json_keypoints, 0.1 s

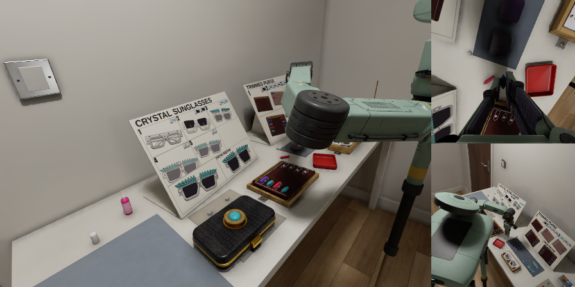R 483 -243 74, 0 -1 -100, -90 44 0, 10. Base. Camera 734 513 401, 7 -92 -39, -99 -4 -10
{"arm": {"points": [483.1, -242.2, 193.8, 496.4, -249.5, 73.8, 469.4, -236.4, 73.8]}, "base": [0.0, 0.0, 0.000]}

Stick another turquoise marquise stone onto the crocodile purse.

{"arm": {"points": [509.4, -185.0, 193.8, 521.0, -192.7, 73.8, 498.4, -177.0, 73.8]}, "base": [0.1, 0.1, 0.000]}
